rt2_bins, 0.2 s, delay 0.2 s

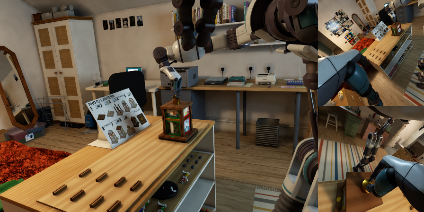R 443 -617 263, 0 0 -100, -56 83 0, 0, tips 22 45 153, 24 73 154, 9 56 79. L 247 454 572, 0 0 -100, -71 70 0, 119, tips 22 14 152, 30 -130 154, 6 -130 154. Base. Camera 294 758 568, 17 -95 -25, -98 -16 -8

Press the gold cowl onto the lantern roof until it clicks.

0 128 128 124 128 128 128 255 128 128 128 128 128 128 128 128 128 128 128 128 128 128 128 0 128 128 128 128 128 128 128 128 128 128 128 128
